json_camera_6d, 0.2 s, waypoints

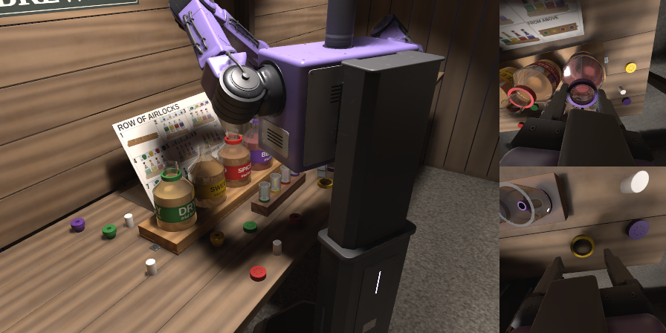R 265 8 1285, 9 91 41, 52 -40 75, 78. L 26 -172 1294, 1 89 46, 83 -27 49, 54. Base. Camera 671, -1 -89 -46
{"right": {"position": [0.265, 0.008, 1.285], "rotation": [-0.848, -0.145, 0.511, 0.522, -0.399, 0.753], "gripper": 0.078}, "left": {"position": [0.026, -0.172, 1.294], "rotation": [-0.554, -0.379, 0.741, 0.832, -0.266, 0.487], "gripper": 0.054}, "base": [0.000, 0.000, 0.000]}

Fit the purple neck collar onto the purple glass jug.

{"right": {"position": [0.265, 0.007, 1.284], "rotation": [-0.848, -0.145, 0.511, 0.522, -0.400, 0.754], "gripper": 0.078}, "left": {"position": [0.026, -0.150, 1.305], "rotation": [-0.555, -0.381, 0.740, 0.832, -0.268, 0.486], "gripper": 0.044}, "base": [0.000, 0.000, 0.000]}
